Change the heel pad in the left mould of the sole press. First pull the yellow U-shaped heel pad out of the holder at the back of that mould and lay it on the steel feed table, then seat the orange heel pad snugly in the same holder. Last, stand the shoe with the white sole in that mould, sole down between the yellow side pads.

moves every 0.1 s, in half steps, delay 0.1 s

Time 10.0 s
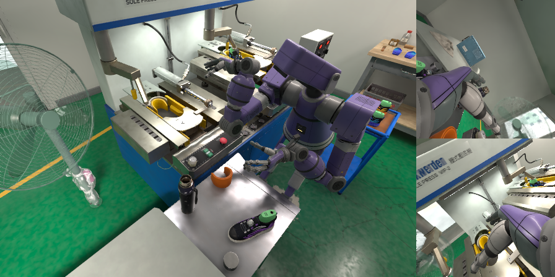C543 R503616494410544498498500600096t515488623i521606624m504606625r487607622e535667453 L549658398405491530531496595096t515512623i521394624m504394625r487393622e660711406

hold
Rm500498500
Ri498500500m500481499r500489501
Ri496500500m500456485r500458494
Ri495500500m502446462r502437467
Rm502460457r503451448
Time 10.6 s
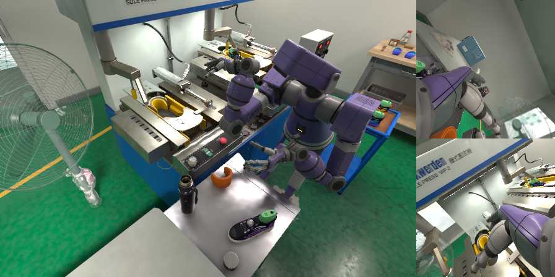C543 R503616494410544498498500600080t515488623i517606624m504560608r488561612e535667453 L549658398405491530531496595096t515512623i521394624m504394625r487393622e660711406

Ri498500500m502484470r502480459
Rr501497480
Rm500499494r500499493
Rm500500496r500500495 Lr500501500
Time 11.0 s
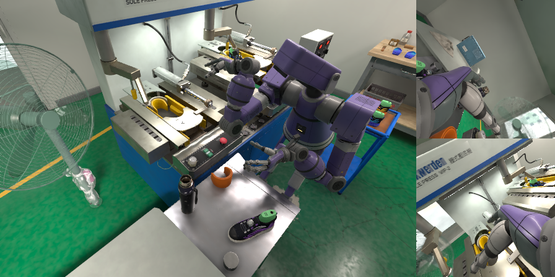C543 R503616494410544498498500600072t515488623i515605624m506544577r490540569e534667453 L549658398405491530531496595096t515512623i521394624m504394625r487393622e660711406

R480492500506500501500m500500497 L496506501499500494500t500494501i500506501m500506500r500506500
R447478502517500504500 L488514503495500485500t500489501i500511501m500512500r500512500
R416468502528502506500 L480522502490502476500t500488501i500512501m500512500r500512500
R398462502534502507500 L476526503487502468500t500487500i500512500m500512500r500512500
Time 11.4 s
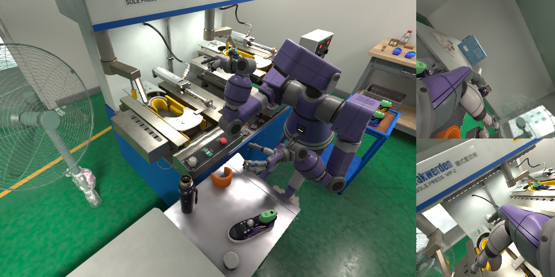C543 R493612494409542503499489599072t515488623i515606624m506544575r490540566e533669457 L547661398405501531531497595081t515502624i521405626m504405625r487405622e657710403

R394458501536502506500 L476528503486502466500t500488500i500511500m500512500r500512500
R392456502537502508500 L477528505486502466500t500493500i500504500m500507500r500506500
R390456502539500508500 L476528503486502466500t500488500i500505500m500504500r500505500e453478465
R388456503539500508500 L476528503488502464500t500498500i500502500m500502500e450476468
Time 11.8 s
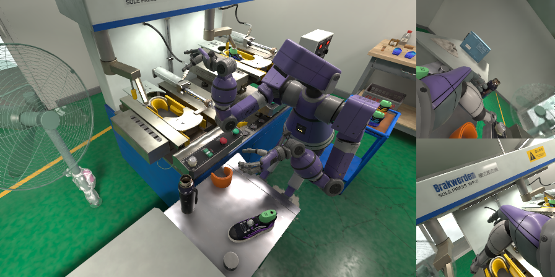C543 R471603495408536515501464593072t515488623i515606624m506544574r490540566e528670467 L542668399409526531531498595059t515489625i521415626m504415625r488415622e649706396

R388456505539500510500 L476528503488500464500t500499500i500504500m500504500r500503500e447474473
R392456504539500510500 L475526506486500466500t501489498i500507499m500505499e446470471
R392460502539500510500 L475526506486502464500t502474495i500514498m500508498e446462461
R396462501541500509500 L476526503486502464500t500503500i500499500m500499500e445454455
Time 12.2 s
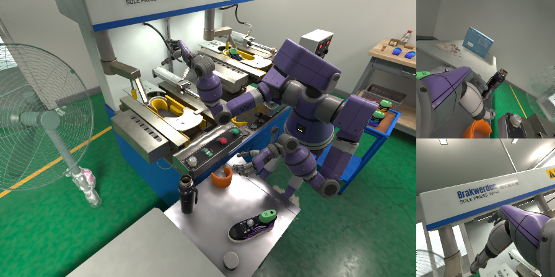C543 R448594496407526524505440580072t515488623i515606624m506544574r490540566e522665478 L537675400418551528532499595038t516475623i521424625m504421624r488418622e638700389

R406466501541500509500 L476528503488502466500m500497501e450452458
R414470501541502509500 L470536505488502466500e449456475
R429476502539496508500 L462550506487502468500e454470496
R445484500540486503500 L455568508487502470500e456484512
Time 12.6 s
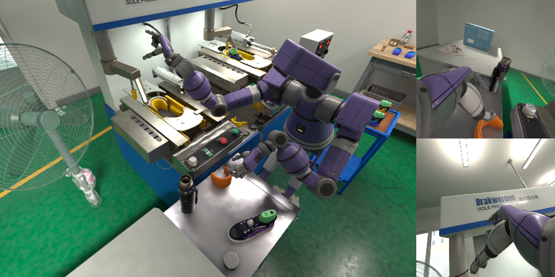C543 R431588496406513531509421561072t515488623i515606624m506544574r490540566e518660487 L532684401433571523532500595054t515487624i521419625m504419625r488418622e628692384

R457488501539480501500 L455570508490500474500e461490517
R466490502537480500500 L462556506493500479500
R469490501537480500500 L478536503495500487500
R471492500537478500500 L490518502
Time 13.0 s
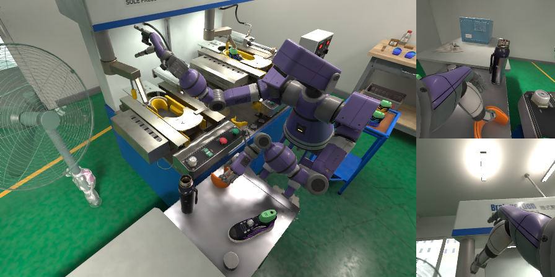C543 R422586496402507521502408539072t515488623i515606624m506544574r490540566e518659498 L525696402445582519533500595054t515488624i521419625m504418625r488418622e621690387

R473494500537478500500
R478496501537480500500
R482498500536480498500
R484500500536480498500
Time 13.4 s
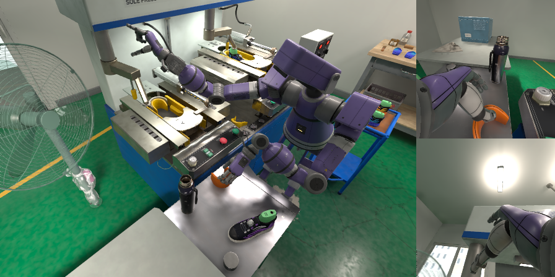C543 R417585495400503508498401513072t515488623i515606624m506544574r490540566e518656511 L524696402446582519533500594054t515488624i521419625m504418625r488418622e621690388

R486500501536478498500
R488500501537478500500
R492502502537480500500e515452566
R494504501536480498500e518448562
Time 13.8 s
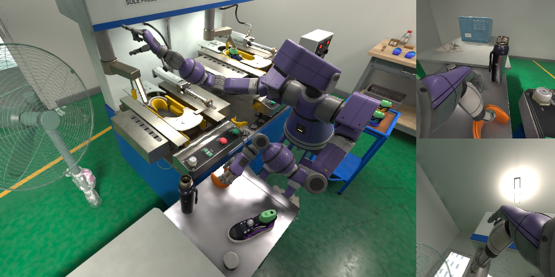C543 R415585495400503495497401487072t515488623i515606624m506544574r490540566e521649525 L524696402446582519533500594054t515488624i521419625m504418625r488418622e621690388

R495504505536480498500
R497504507536480498500
R502504508536480498500e509464523
R505506511536480498500e505470513
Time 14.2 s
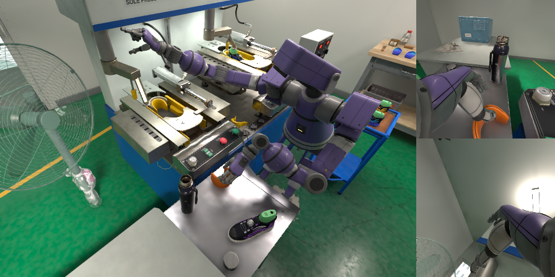C543 R414585495402507482501408462072t515488623i515606624m506544574r490540566e523639533 L524696402446582519533500595054t515488624i521419625m504418625r488418622e621690388

R508512510536482494500e507474513
R520510516537488490500
R520512514528494490500
R511506512
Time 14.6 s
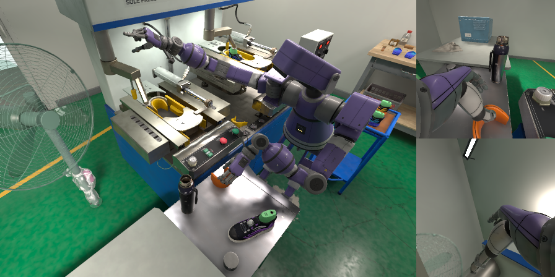C543 R417588498404517477500419441072t515488623i515606624m506544574r490540566e525634537 L524696402446582519533500595054t515488624i521419625m504418625r488418622e621690388

hold
hold
R504500499502500498500
R525508513515500493500
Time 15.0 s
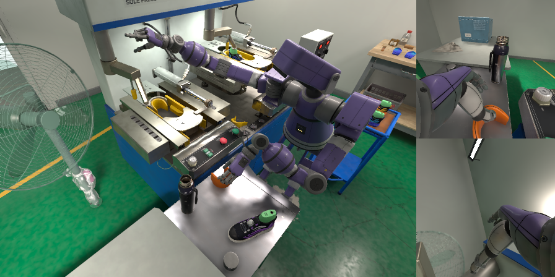C543 R418589498405519477499420439072t515488623i515606624m506544574r490540566e526634537 L524696402446582519533500595054t515488624i521419625m504418625r488418622e621690388

R545520527528498488500
R560532540535498484500
R565542543537498481500
R561558544539498481500
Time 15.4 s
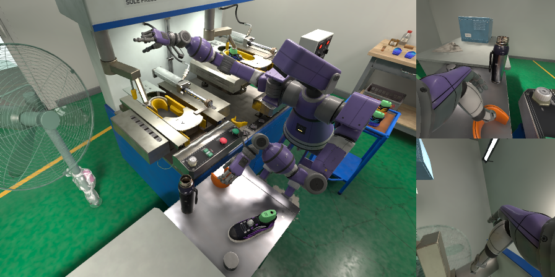C543 R429596505407533482492437423072t515488623i515606624m506544574r490540566e535631549 L524696402446582519533500594054t515488624i521419625m504418625r488418622e621690388

R551574544537500481500
R538590543528506477500
R529598539519514473500
R518604535512518473500
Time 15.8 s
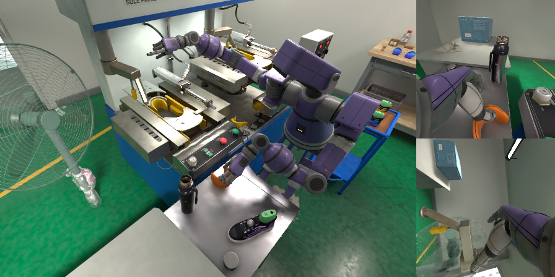C543 R438614515413549494480455413072t515488623i515606624m506544574r490540566e548627559 L524696402446582519533500594054t515488624i521419625m504418625r488418622e621690388

R511608532511520475500
R503608530509518475500
R499612531509518477500
R496612530509518477500
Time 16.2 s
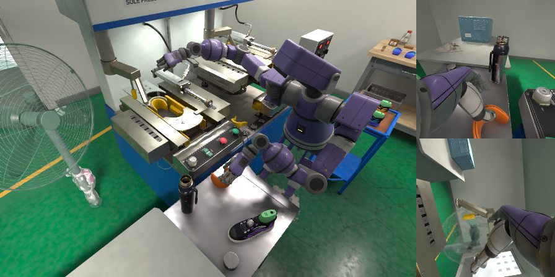C543 R439637522423563510462467414072t515488623i515606624m506544574r490540566e553622562 L524696402446582519533500594054t515488624i521419625m504418625r488418622e621690388

R496612528510518479500
R494612528508518480500
R494612530508518480500
R492610528508518480500
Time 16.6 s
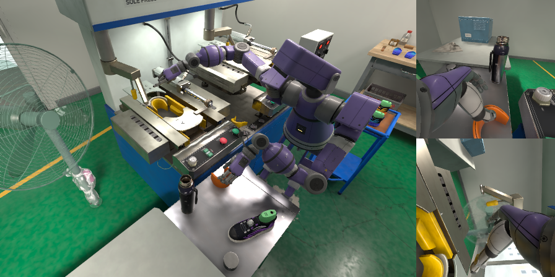C543 R439660528435573523447478418072t515488623i515606624m506544574r490540566e551619560 L524696402446582519533500595054t515488624i521419625m504418625r488418622e621690388

R492610526510518479500
R489606523509518477500
R486588522509518477500
R487570515508516480500
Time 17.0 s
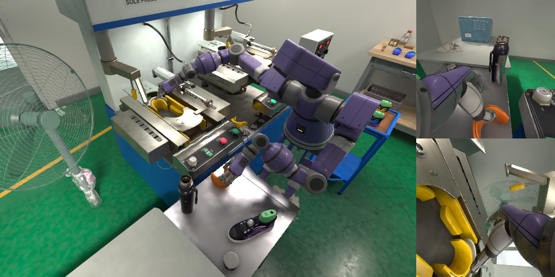C543 R437682534451580535435492425072t515488623i515606624m506544574r490540566e543622555 L524696402446582519533500595054t515488624i521419625m504418625r488418622e621690388

R488554511507512484500
R491532506504508491500
R495514503
R498504502
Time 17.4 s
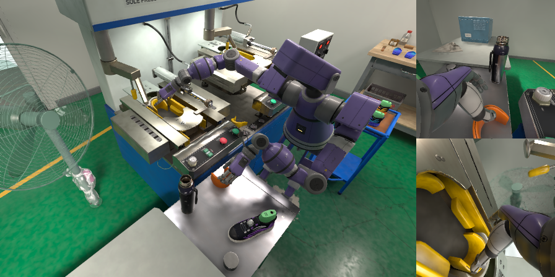C543 R435690536459582540430500429072t515488623i515606624m506544574r490540566e539627552 L524696402446582519533500595054t515488624i521419625m504418625r488418622e621690388

hold
hold
hold
R499522504 L496518501500502500500t500498500r500504500
R496544511 L494534499t500490500i500505500m500502500r500506500
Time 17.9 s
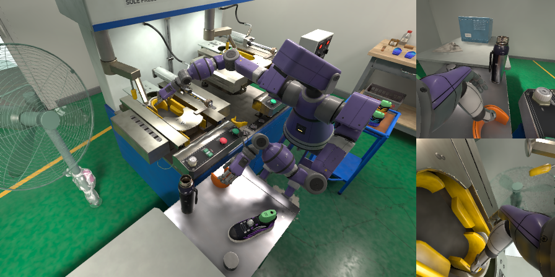C543 R435690536459582540430500429072t515488623i515606624m506544574r490540566e539628552 L524696402446582519533500594054t515488624i521419625m504418625r488418622e621690388

R495562513 L492546500500504498500t500497500i500502500r500502500
R493560516 L494544501t500497500i500505500m500505500r500503500
R493552514 L496542501i500501500m500502500e513508501
R491536514 L498536500t501485497i500509499m500503499
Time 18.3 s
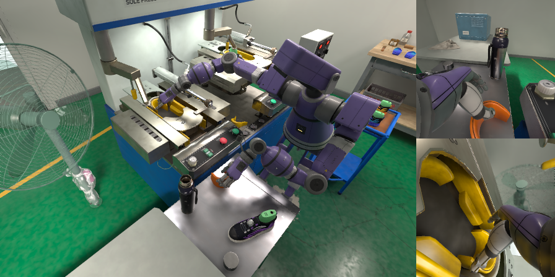C543 R434702538459582540430500429072t515488623i515606624m506544574r490540566e536633550 L523705402447582520535500594045t515483624i521423625m504422625r488423622e624693389

R489528515 L500536500t500499500i500502500m500502500
R489522513 L500532502t500493499i500505499m500504499
R492510510 L500520500t499507501i500497500m500501500
R497504503
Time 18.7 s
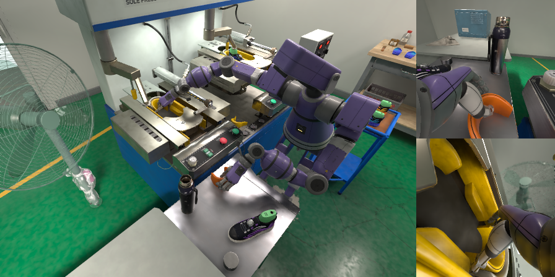C543 R432707541459582540430500429072t515487623i515606624m506544574r490540566e534636548 L523712402447582520535500594034t515475623i521428625m504425625r488424622e625694390

R498502500500502500500 Lm500499501
L500500500
R500500500
Rt502501500
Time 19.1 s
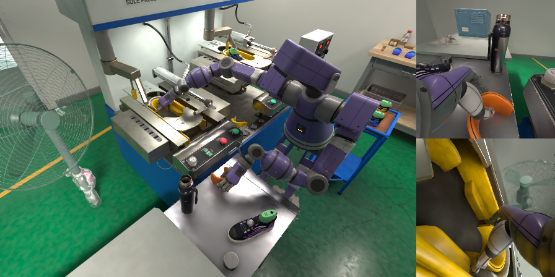C543 R432708541460582541429500429073t514487623i515606624m506544574r490540566e534637548 L523713402447582520535500594041t515481624i521425625m504424625r488424622e625694390

Rt502503501i500498501 Lt500497500i500502500m500503500r500503500
Rt501508502i500492502 Lt500495500i500504500m500505500r500505500
Rt501514502i500488502 Lm500505500r500505500
Rt501515501i500489500 Lt500496500i500504500m500505500r500505500
